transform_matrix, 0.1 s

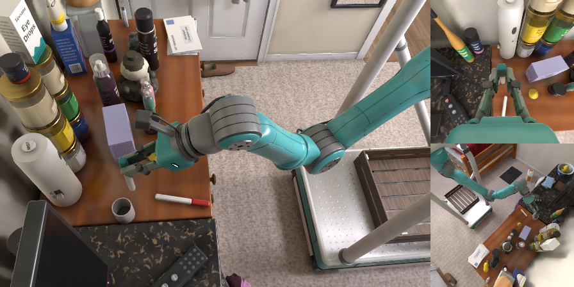R 1093 243 1172, 80 -4 -60, -4 -100 1, 14. Camera 986 561 1757, -9 -52 -85, -100 8 5
matrix: 0.597 -0.044 0.801 1.093 -0.020 -0.999 -0.039 0.243 0.802 0.007 -0.597 1.172; gripper: 0.014

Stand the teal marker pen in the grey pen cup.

matrix: 0.596 -0.044 0.802 1.098 -0.020 -0.999 -0.039 0.250 0.803 0.007 -0.596 1.174; gripper: 0.012
